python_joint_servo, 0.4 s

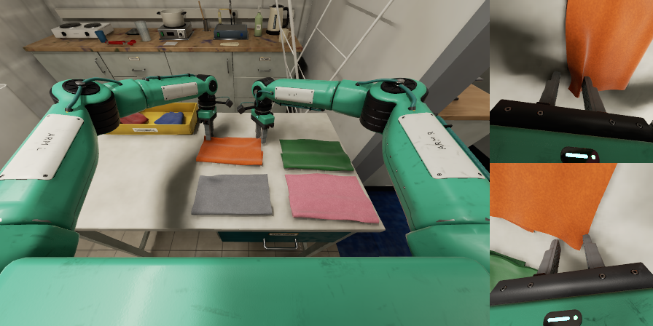R joints 92 15 -107 66 -72 83 -68, 672 -71 879, -20 0 -98, 88 44 -18, 36. L joints 93 18 -110 58 114 -92 -60, 685 158 881, -35 3 -94, -93 10 35, 35. Torso joints 601. Base. Head 0 52. Camera 131 0 1385, 62 0 -79, 0 -100 0
right.servo_j([1.614, 0.258, -1.868, 1.153, -1.262, 1.457, -1.184])
right.gripper.move(0.036)
left.servo_j([1.616, 0.310, -1.929, 1.004, 1.983, -1.606, -1.041])
left.gripper.move(0.035)
torso.move(0.601)
base.move(0.000, 0.000, 0.000)
head.move(-0.001, 0.901)

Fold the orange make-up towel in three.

right.servo_j([1.626, 0.265, -1.863, 1.166, -1.257, 1.468, -1.178])
left.servo_j([1.627, 0.315, -1.920, 1.011, 1.983, -1.616, -1.037])
left.gripper.move(0.036)
head.move(0.000, 0.901)
